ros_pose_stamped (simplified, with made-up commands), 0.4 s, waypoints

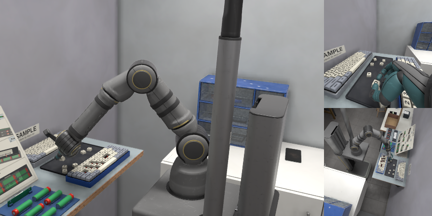R 540 41 57, 68 -6 -73, -9 -100 0, 5, tips 15 26 90, 15 50 91, 6 37 58. Base. Camera -237 980 635, 36 -88 -31, -92 -39 4
pose: {position: {x: 0.5398, y: 0.0413, z: 0.0569}, orientation: {x: 0.928, y: -0.044, z: 0.369, w: 0.016}}
gripper: {position: 0.0052}
thumb: {thumb_x: 0.0146, thumb_y: 0.0256, thumb_z: 0.0901}
index: {index_x: 0.0151, index_y: 0.0500, index_z: 0.0914}
middle: {middle_x: 0.0056, middle_y: 0.0368, middle_z: 0.0578}
base: {forward: 0.0000, left: 0.0000, turn_left: 0.000}

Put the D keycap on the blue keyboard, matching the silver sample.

pose: {position: {x: 0.4556, y: 0.0224, z: 0.0549}, orientation: {x: 0.930, y: -0.014, z: 0.367, w: 0.005}}
gripper: {position: 0.0031}
thumb: {thumb_x: 0.0147, thumb_y: 0.0272, thumb_z: 0.0893}
index: {index_x: 0.0151, index_y: 0.0478, index_z: 0.0905}
middle: {middle_x: 0.0056, middle_y: 0.0368, middle_z: 0.0577}
base: {forward: 0.0000, left: 0.0001, turn_left: 0.000}
